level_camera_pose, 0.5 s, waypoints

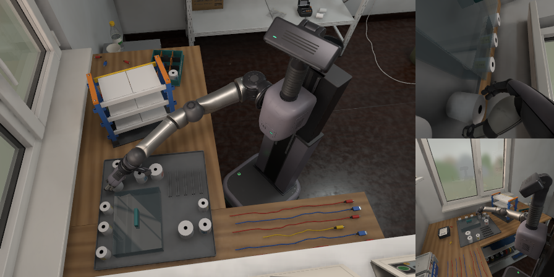R -400 1144 521, -42 86 30, -57 0 -82, 61, tips 12 2 105, 20 76 105, 6 76 105, -8 34 55. Base. Camera 1207, 0 84 54, 100 0 0
R400786380458586530443500418061t500500500i500500500m500500500r500500500 B500500500

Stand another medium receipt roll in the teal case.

R400787380458586529444500417055t500505500i500495500m499495500r500500499
